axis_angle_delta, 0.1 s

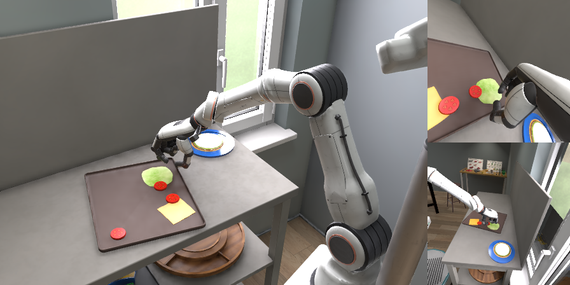R 731 -43 59, 6 2 -100, 96 29 7, 11, tips 25 43 155, 25 89 157, 9 61 105, -14 58 93, -30 55 85. Camera -138 759 907, 55 -64 -54, -75 -66 2

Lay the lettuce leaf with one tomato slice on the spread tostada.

position: -0.2 1.3 -0.6; rotation: -0.07 -0.40 -0.91 1.1; gripper: 0.9; thumb: 0.0 0.0 -0.1; index: 0.0 -0.3 -0.1; middle: 0.0 0.0 0.1; ring: 0.0 0.0 0.0; little: 0.0 0.0 0.0
